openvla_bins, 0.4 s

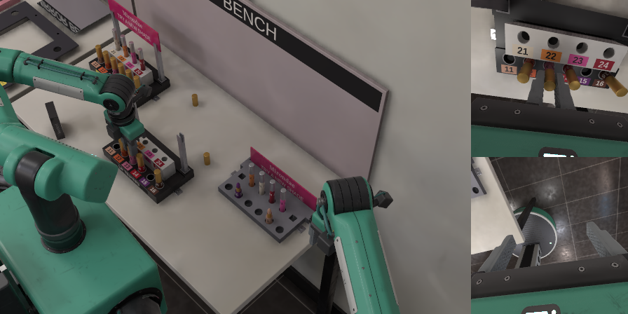R 198 201 1305, 3 62 78, 63 60 -50, 110. L -278 -23 1747, 3 62 78, 69 56 -47, 16. Camera 1434, -3 -62 -78

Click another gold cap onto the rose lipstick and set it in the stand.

128 128 128 128 128 128 255 128 133 134 128 128 128 0
